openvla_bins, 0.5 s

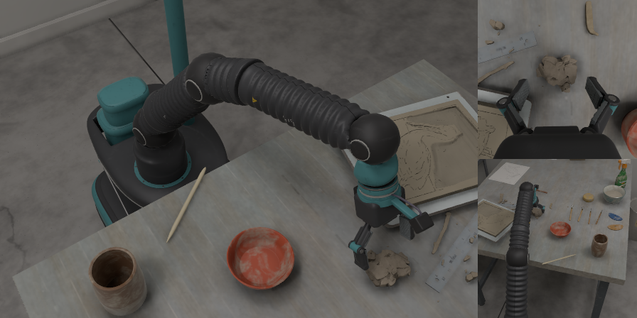R 260 164 884, 23 84 50, -84 43 -34, 96. Camera 1640, 0 -62 -79

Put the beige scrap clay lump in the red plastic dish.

132 142 137 128 128 128 255
